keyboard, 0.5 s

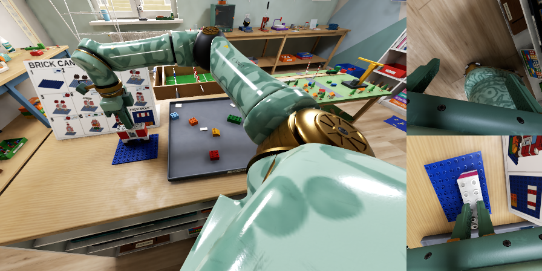R -270 323 372, 0 100 0, -20 0 98, 12. L -351 564 -143, 0 100 0, 53 0 85, 110. Base. Head -58 46. Camera 1229, 0 72 69, 100 0 0

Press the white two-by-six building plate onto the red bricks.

R> d18 r26 w8 e1
